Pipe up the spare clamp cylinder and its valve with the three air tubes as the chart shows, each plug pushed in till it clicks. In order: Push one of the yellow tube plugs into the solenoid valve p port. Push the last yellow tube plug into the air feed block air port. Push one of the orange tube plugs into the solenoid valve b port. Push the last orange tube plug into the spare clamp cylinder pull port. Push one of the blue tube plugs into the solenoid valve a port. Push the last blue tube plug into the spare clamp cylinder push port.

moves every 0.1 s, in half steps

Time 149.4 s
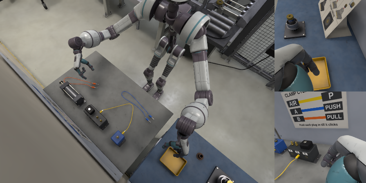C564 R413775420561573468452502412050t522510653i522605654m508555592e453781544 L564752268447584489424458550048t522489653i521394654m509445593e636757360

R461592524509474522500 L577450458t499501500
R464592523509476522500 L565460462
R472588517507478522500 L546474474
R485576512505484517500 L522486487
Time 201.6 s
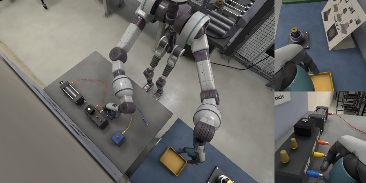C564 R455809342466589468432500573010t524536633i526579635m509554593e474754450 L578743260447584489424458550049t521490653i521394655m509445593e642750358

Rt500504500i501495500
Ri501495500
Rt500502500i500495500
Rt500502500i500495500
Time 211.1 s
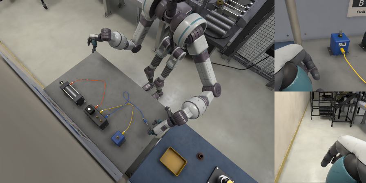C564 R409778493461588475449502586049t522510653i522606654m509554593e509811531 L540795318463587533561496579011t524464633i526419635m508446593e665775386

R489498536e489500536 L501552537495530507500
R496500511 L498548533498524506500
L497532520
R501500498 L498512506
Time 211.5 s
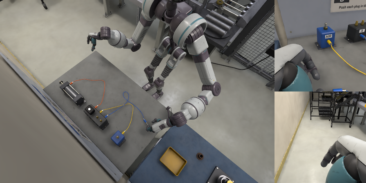C564 R408778496460588475449502586049t522510653i522606654m509554593e507811536 L540803324465586536572500570011t524464633i526419635m508446593e666778391

L500500500
L502500501500500500500
hold
R504500495t500501499i500497497 L503496499
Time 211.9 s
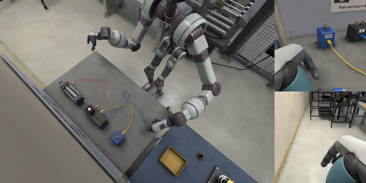C564 R408778496460588475449501586049t522510653i522605654m509554593e507811536 L540803324465586536572500570011t524464633i526419635m508446593e666778391

R520504473500494500500t500505494i500493491 L518476496
R538508448500488500500t502510486i502491486 L540454496
R556508429499482502500t502511482i503491485e532510488 L567442503
R564508419499478502500t502508487i503492490e535510492 L582442513
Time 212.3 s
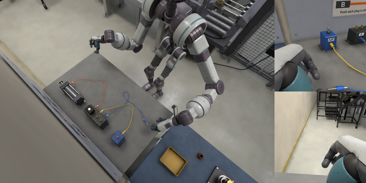C564 R417779484462588471441501581030t524523637i524593638m509554593e512812533 L551793324464586536571500570011t524464633i526419635m508446593e672775392

R567510416499474502500t501507494i502491496e538510490 L590448522
R565512415499472502500t500508498i501490499e538508490 L592452528t500502500i500498500
R565514415500474500500t499509499i500495500e534508489 L593458532t500506500i499494500
R564510413498474499500i500496500e531504486 L593458532t500509501i499491500
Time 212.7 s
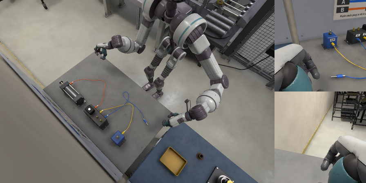C564 R432781466468588465427500568016t524532633i526583635m509554593e520814531 L570782330464586535571501570017t524468633i526415635m508445593e684773403

R564510413498472499500t500501500e530504488 L594462535503502499500t500511502i498490501
R565512415498472499500t501500500e529504490 L596462535t498511507i498490507
R565512415497474501500t500501500e526504486 L593464536t497511512i497493511
R563512415497474501500t500500499i500498499m500500499e525504486 L589466535t497510515i497490516
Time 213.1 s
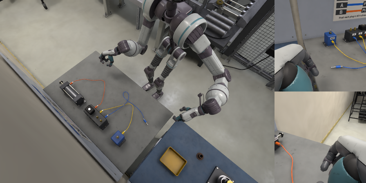C564 R447784447475587458415500552013t524534633i526581635m509554593e526815528 L590774337464586536571501570038t522483644i522402645m508445593e692772416

R563512415498472499500t501502498i501496498m500500497e523502485 L578472531t499509512i498491512
R564510413498472499500t501500500i500499500m499500500e519500484 L561478525t502505506i500494506
R566512413498472499500t500502500i500499500m499500500e519500484 L536490513
R564514413498474499500t499501501i499502501m500500502e510500484 Lt502500501
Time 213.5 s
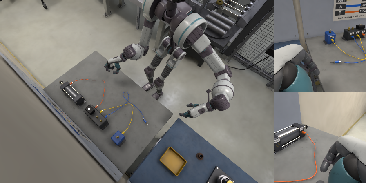C564 R461786428484587453406500534011t525535633i526579635m508554592e530815524 L601770342464586536572501570048t523489653i522394654m508445593e696772425

R562512412498474499500e474496495 L501500498t501501500
R562512412498472499500e468494495 Lt498501500
R563512417498472499500i500501500e489496483
R565512415496472499500e498496476
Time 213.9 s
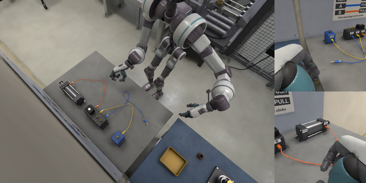C564 R476789409493587451401500515011t524536633i526581635m509554593e526814521 L601770342465586537572500570049t522490653i522394654m508445593e696771425

R564510413496472499500e466490481
R562510412496472499500e461488477
R560512413498474499500e475488469
R563512415498474499500e461484468
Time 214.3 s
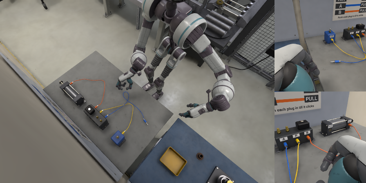C564 R490791390502586449400500495012t524536633i526581635m509554593e521812515 L601770342465586537572500570049t521490653i522394654m508445593e696771425

R564510413496472499500e461480467
R562512412496472499500e457478465
R562512412496472499500e447472459
R560514413498472499500e433464456
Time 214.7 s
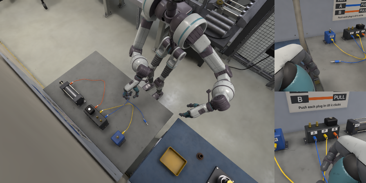C564 R503793374511586449402499478012t524536633i526581635m509554593e511806507 L601770342465586537572500570049t521490653i522394654m508445593e696771425

R560516413499472497500e432456454
R560516413497474497500e438454449
R560520413497474497500e435446446
R556526418497474497500e429436444
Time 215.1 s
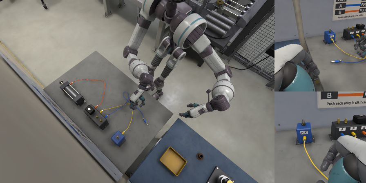C564 R519799353522585452410499457012t524536633i526581635m509554593e498796495 L601770342465586537572500570049t521490653i522394654m508445593e696771425

R545526431497480497500e433434450
R532528448499486497500e449446458
R517518470e470468476
hold
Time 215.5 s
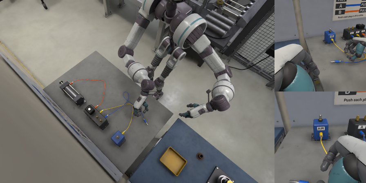C564 R525804344526585454413500450012t524536633i526581635m509554593e488785486 L601770342465586537572500570049t521490653i522394654m508445593e696771425

hold
hold
hold
hold
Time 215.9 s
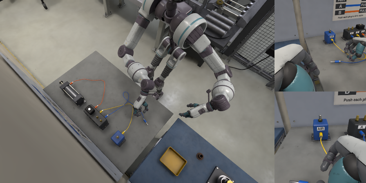C564 R525803344527584454413500450012t524536633i526581635m509554593e487785486 L601770342465586537572500570049t521490653i522394654m508445593e696771425

R509520480e490480481
R521542461e482460461
R523552455e483452453
R521556461e487454455
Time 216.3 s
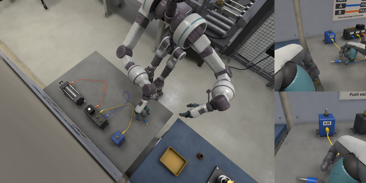C564 R529811338527585454413500450012t524536633i526581635m509554593e485779479 L601770342465586537572500570049t521490653i522394654m508445593e696771425

R517546472e489458462
R509536482e489468472
R503518491e493480485
Rt500501501i500498500
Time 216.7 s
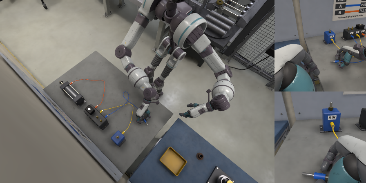C564 R531817333527584454413500450010t525537632i526581635m509554593e483771473 L601770342465586536572500570049t521490653i522394654m508445593e696771425

Rt499503501i500495500
hold
Ri500496500
Ri500496500
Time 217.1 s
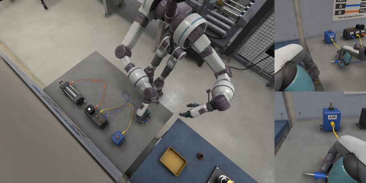C564 R532817333527584454414500450005t525539632i526576635m509554593e483771473 L601770342465586537572500570049t521490653i522394654m508445593e696771425

Rt499501501i500496500
Rt499502501i501496500
Rt499503501i501496500
Rt499503501i501496501
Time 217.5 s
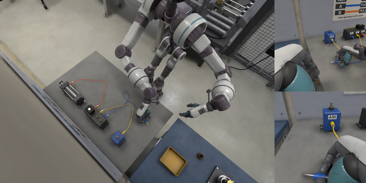C564 R532817333527584454414500450001t526541633i527571635m509554593e483771473 L601770342465586537572500570049t521490653i522394654m508445593e696771425

R496510499t499500500i500499499
Rt499503499i500497498m500500497
Rt499506497i500494496m500499496
Rt499507498i501494497m500499496
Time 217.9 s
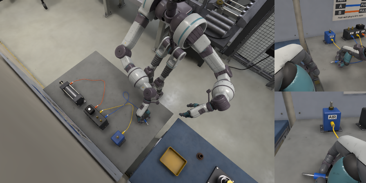C564 R531818333527584454414500450000t526541632i527570634m509554591e483771473 L601770342465586537572500570049t521490653i522394654m508445593e696771425

Rt499508498i501493497m500500496
Rm500500496
Rm500500496
Rm500500496
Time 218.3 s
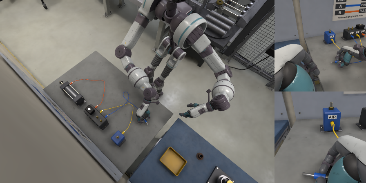C564 R532818333527584454414500450000t526542632i527570635m509554585e483771473 L601770342465586537572500570049t521490653i522394654m508445593e696771425

R496506499
R496490500m500500496
R490468505500502500500
R475442514501510498500t500506498i501494498m500501497e473478503
